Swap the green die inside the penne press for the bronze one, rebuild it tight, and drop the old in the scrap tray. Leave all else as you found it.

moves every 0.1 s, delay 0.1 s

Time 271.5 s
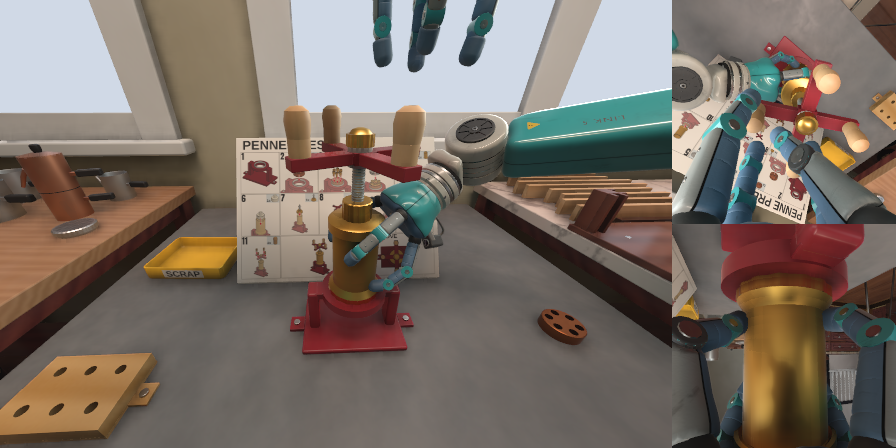C528 R507547313424558471487442420067t500459622i543500623m500540621r463500621e603497288 L518488309500600500493500400003t500486618i530500632m500470632r470500632e449450293 E500528

Ri443492461m511465489r543489479 Lt500497498i492500496m500509496r508500496
Ri443492461m511465489r543489479 Lt500503501i493500488m500511487r507500488
Ri443492461m512465489r542489479 Lt500511506i498500471m500508470r502500471
Ri443492461m512465489r542489480 Lt500517508i503500465m500504463r497500465
Ri443492461m512465489r542489480 Lt500519510i508500475m500503468r492500475
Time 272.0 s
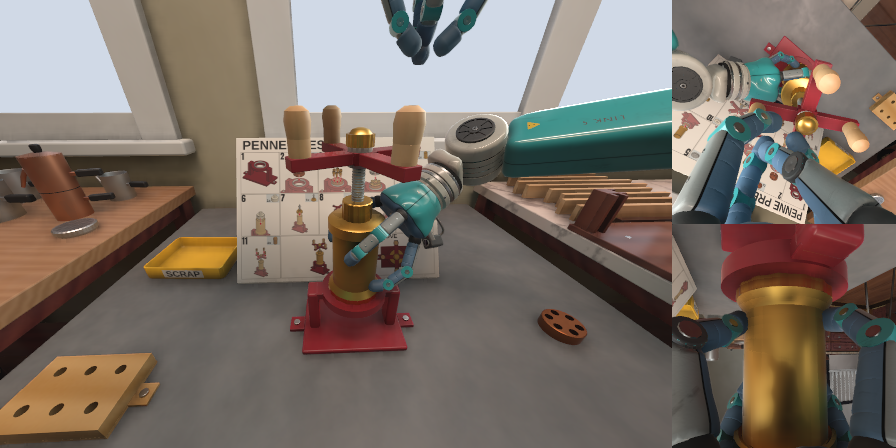C528 R507547313424558471487442420067t500459622i543500623m500540621r463500621e603497288 L518488309500600500493500400000t500482615i511500624m500480627r489500624e449450293 E500528

Ri443492461m512465489r542489480 Lt500512506i507500486m500502479r493500486
Ri443492461m513465489r542489480 Lt500504501
Ri443492461m513465489r542489480 Li503500497r497500497
R500499499500500500500i443492461m513465489r542489480
Ri443492461m513465489r542489480
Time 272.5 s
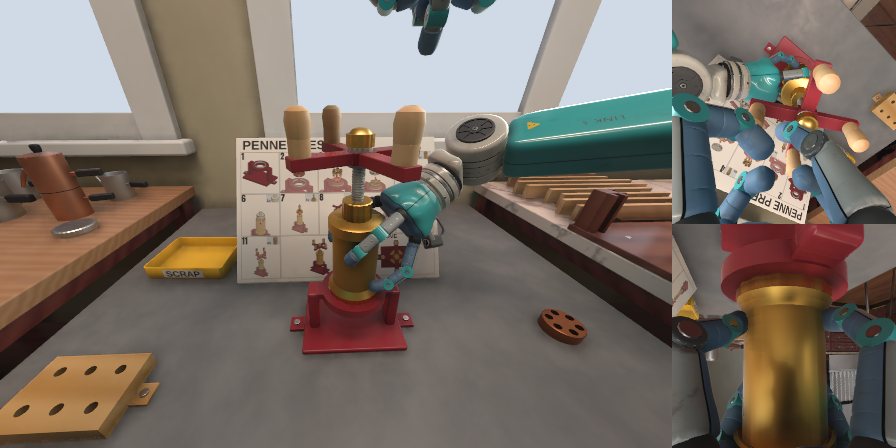C528 R507547313424558471487442420067t500459622i543500623m500540621r463500621e603497288 L518488309500600500493500400006t500500623i519500592m500481591r481500592e449450293 E500528

Ri443492461m513465489r542489480
Ri443492461m513465489r542489480
Rt500535486i445495465m507467491r540493483 L500500499
Rt500516496i472497492m505487498r517495496 L504510497
Rt500499500i501500500m500500501r500500501 L509523494
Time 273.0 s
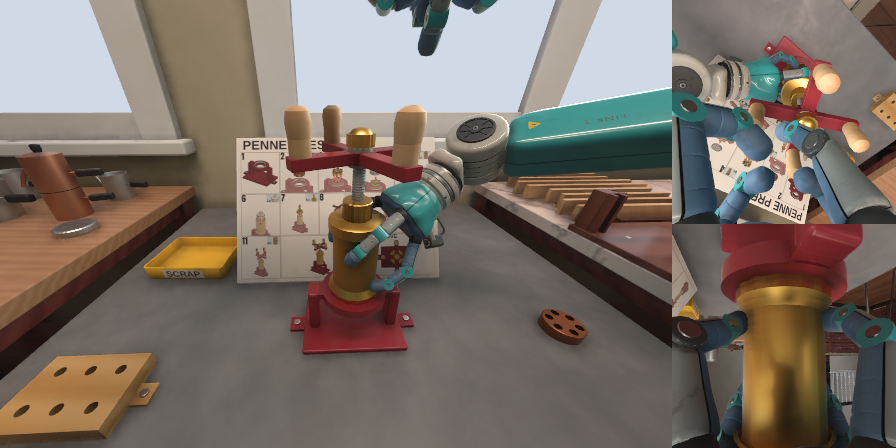C528 R507547313424559471486442420067t500459622i543500623m500539621r462500621e603497288 L518489309500600500494500400006t500500623i519500591m500481591r481500591e449450293 E500528

R500497500t500498500i502500500m500502500r499500500 L508531494
R501495501500500501500t500497500i503500500m500502500r498500500 L503533496
R502494502t500497500i503500500m500502500r499500500 L500522498
R503494502500500501500t500491501i509500500m500509501r490500501 L500507499
R503495502t500492501i509500500m500511502r488500501
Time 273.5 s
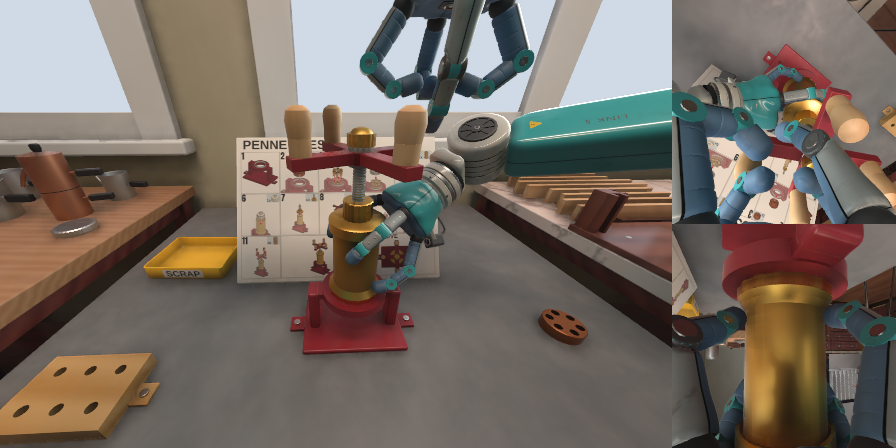C528 R508546313424558471487442420077t500454622i547500623m500545621r457500622e604497287 L521504307500600500493500400006t500500623i519500591m500481591r481500591e450457295 E500528

R502497501500500500500i504500500m500510502r488500501
Rm500506501r495500500
Rr500500501
Rr502500500
Rm500499500
R500499499
Rm500498500 L500498498
Rm500498500
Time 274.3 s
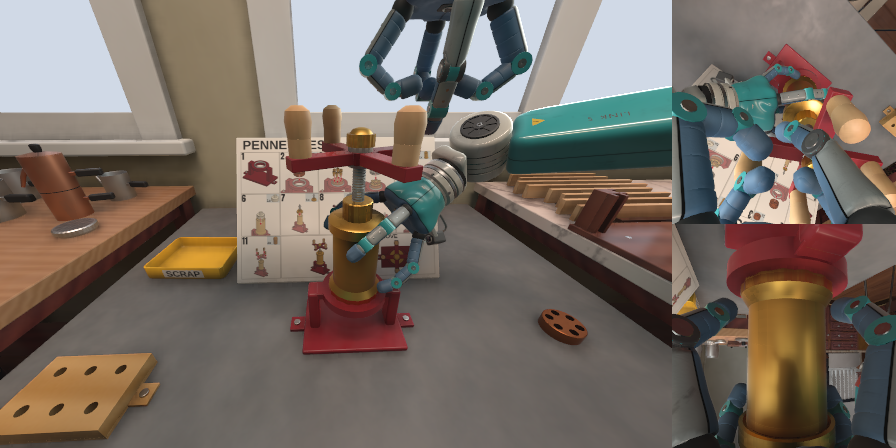C528 R508546314423557471488442419096t500447623i553500623m500556623r447500623e604497287 L520504307500600500493500400006t500500623i519500591m500481591r481500591e450457295 E500528

Rm500497500 L500498499
Rm500497500
Rm500497500
Rm500497500 L501498503
L504498513
L503499526
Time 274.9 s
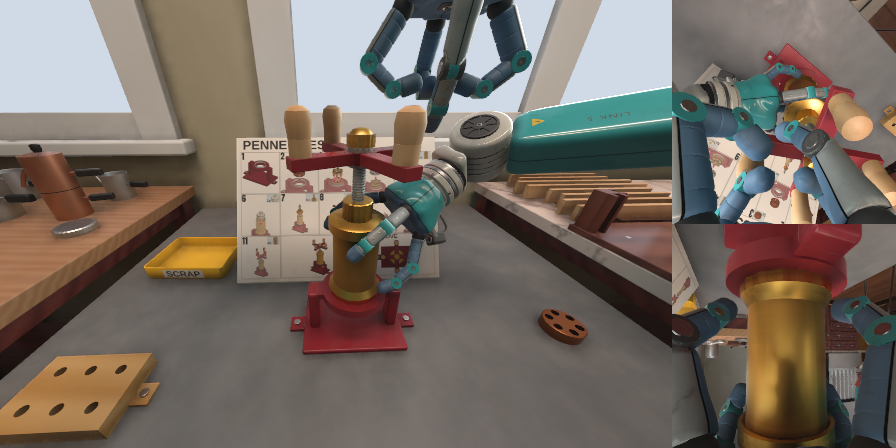C528 R508546314424557471488442419093t500447623i553500623m500553623r447500623e604497287 L521503309500600500494500400006t500500623i519500591m500481591r481500591e450457295 E500528

L494499539
L481498543
L465498537
L454498523t500498499
L448498504
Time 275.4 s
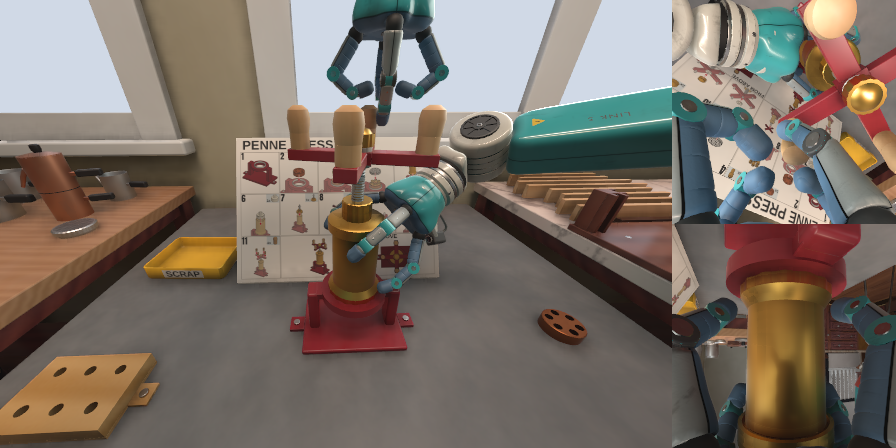C528 R509546314423557471488442419092t500447623i553500623m500552623r447500623e604497287 L510503328500600500494500400007t500501624i519500591m500481591r481500591e449458295 E500528

Rm500499501 L449498486t500498499
L457498469
R500498499 L470499457t500499500
L486500449
Rm500499500 L504499446
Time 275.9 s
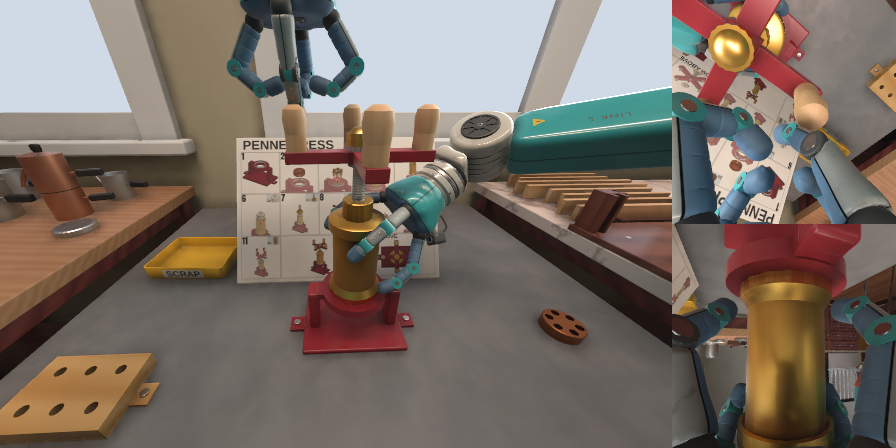C528 R509546314423557471488442419092t500447623i553500623m500552624r447500623e604497287 L488503315500600501494501400004t500498622i519500591m500481591r481500591e421458297 E500528

R500498500 L523498451t500502501
L537499462t500503501
L548499478t500503501
L552499495t500502501
L550498513
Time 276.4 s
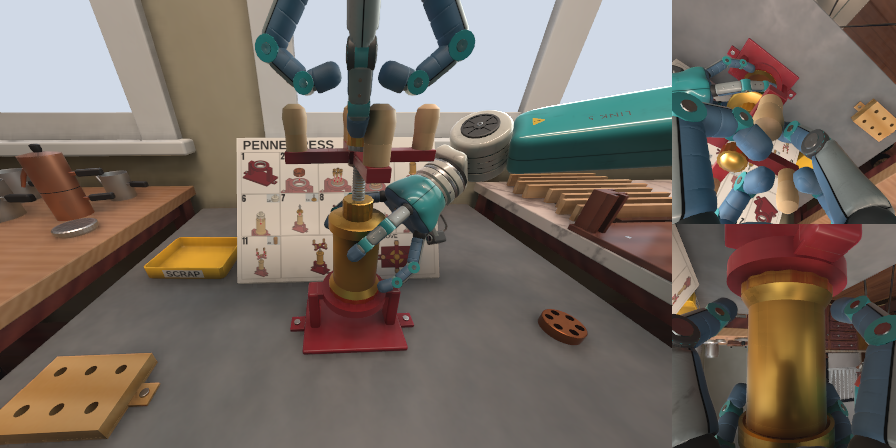C528 R509546314423557471488442419092t500447623i553500623m500553623r447500623e604496287 L506503296500600500493500400006t500500623i519500591m500481591r481500591e432457297 E500528

L543498529
L529499543
R499498499m500498499 L512499550
L492498552
L475498547t500498499
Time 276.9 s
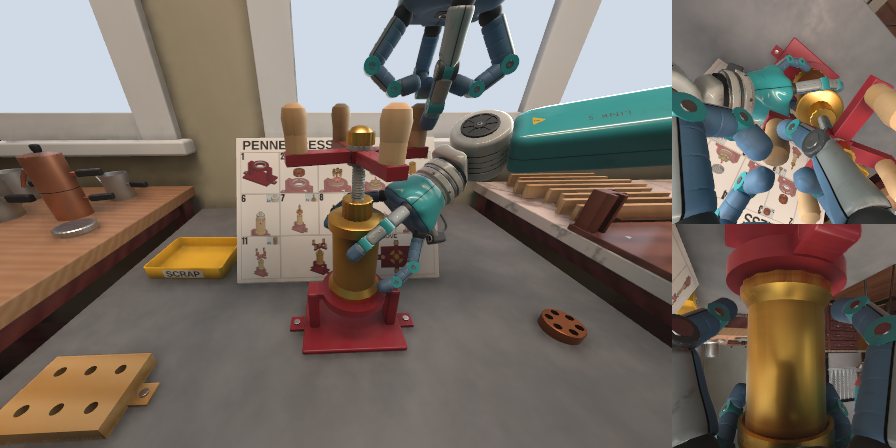C528 R508545314423557471488442419092t500447623i553500623m500552623r447500623e604496287 L521503316500600499493499400008t500502624i519500591m500481591r481500591e453457294 E500528

L461498536
Rm500500501 L452498520t500497499
L448498501t500497499
R500498499m500500501 L450498483t500498499
L459498467
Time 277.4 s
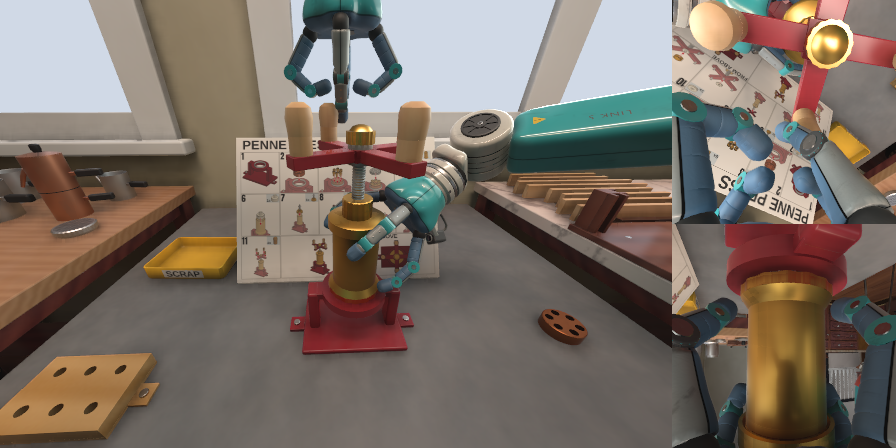C528 R509545314423557471488442419092t500447623i553500623m500553623r447500623e604496287 L498503327500600500493500400005t500499623i519500591m500481591r481500591e436458297 E500528

L471499455
L489500447
Rm500499500 L508499447
L526498453t500502501
L539498464
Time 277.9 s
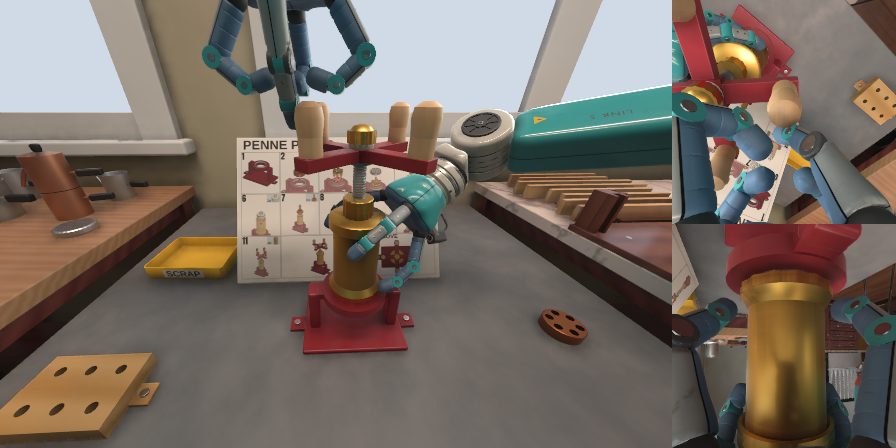C528 R509545314423557471488442419092t500447623i553500623m500553623r447500623e604496287 L492503303500600501494501400004t500498622i519500591m500481591r481500591e419457296 E500528

L549499480t500502501
L553499498t500502501
L549499516
L540498532
L526498544
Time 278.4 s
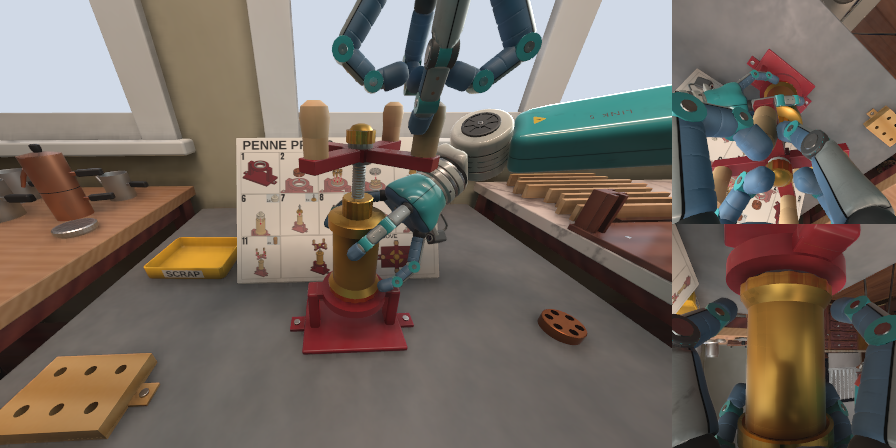C528 R509545314423557471488442419092t500447623i553500623m500553623r447500623e604496287 L517502301499600500493500400007t500501624i519500591m500481591r481500591e444456296 E500528

L509499550
L489498550t500499499
L476498542
L472498527
L478498512t500498499
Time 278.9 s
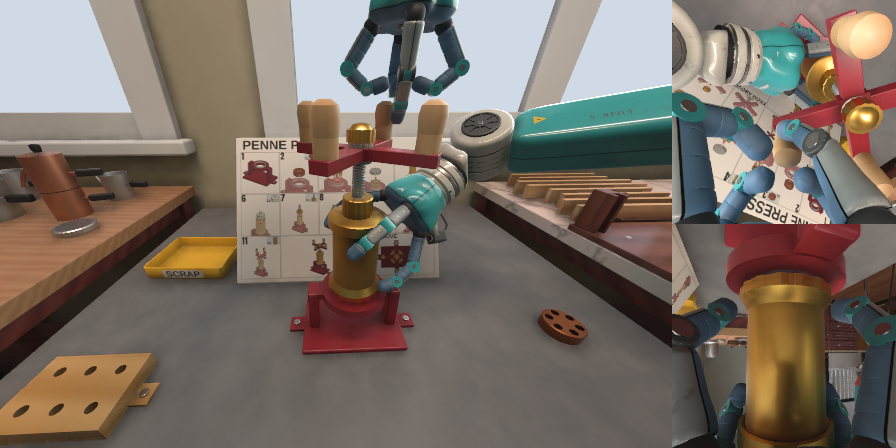C528 R509545314423557471488442419092t500447623i553500623m500553623r447500623e604496287 L515502325500600499494499400007t500502624i519500591m500481591r481500591e452457294 E500528

L489499503t500498499
Rm500499499 L497499500t500498499
hold
hold
Rt500494500i506500500m500507500r493500500 L503488498
R502498500m500509500 L505477495500502500500
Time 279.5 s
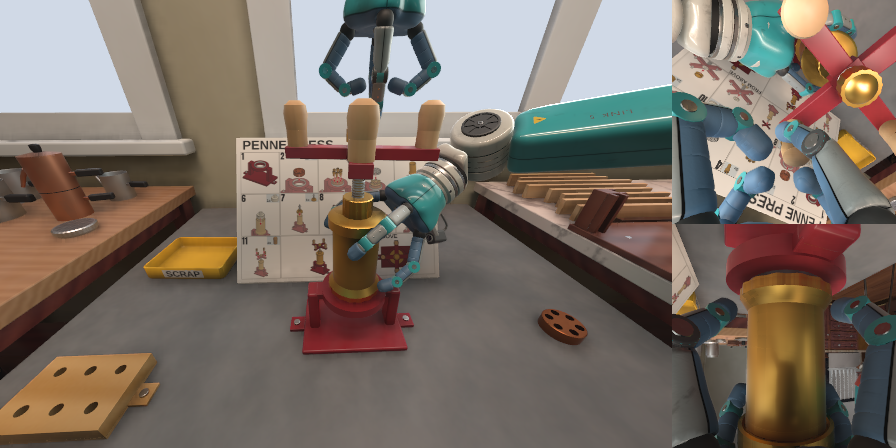C528 R509545314423557471488442419091t500447623i553500623m500552622r447500623e604496287 L511502327500600500493500400006t500500623i519500591m500481591r481500591e447457296 E500528

R513497504t500495500m500509500 L501475489500510500500
R526497509m500504500 L494479483500520500500
R535497514m500500501 L489488478500530500500
R539498516i501500500 L487495476500537500500t500501500
R535498513 L487499476500540500500
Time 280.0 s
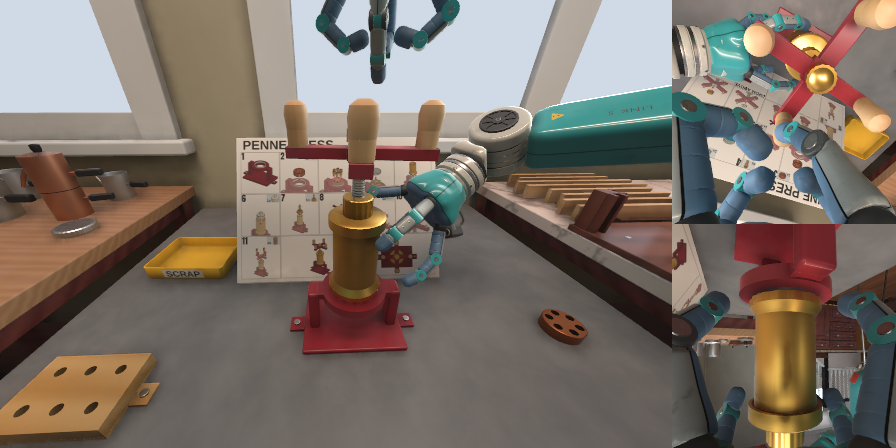C528 R519545318424558471487442419106t500441623i559500623m500561623r441500623e609495285 L509492321500600500465500406005t500499623i519500591m500481591r481500591e444452295 E500528

R526497509m500499500 L489499478500536500500
R514498504 L494498486499521500500
L498499495499507500500
L500499499
hold
